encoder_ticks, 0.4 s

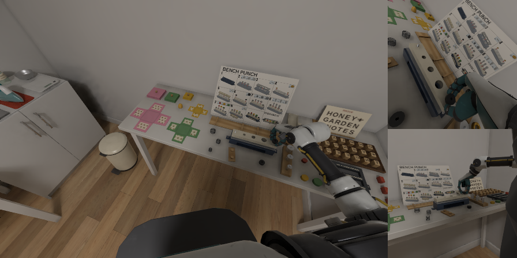R joints -3 51 94 47 -52 5, 441 -499 882, 0 0 -100, 100 -2 0, 23, tips 15 25 124, 24 62 126, 6 64 125, -10 40 66, -21 39 60. Torso joints 419. Base. Camera 69 -19 1517, 63 -10 -77, -17 -99 0
2014,2624,3114,2582,1455,2109,23,15,25,124,24,62,126,6,64,125,-10,40,66,-21,39,60,419,0,0,2048

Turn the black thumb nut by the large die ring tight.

2075,2455,3124,2139,1241,2625,5,18,49,117,22,52,121,6,54,121,-9,41,61,-20,40,55,419,0,0,2048
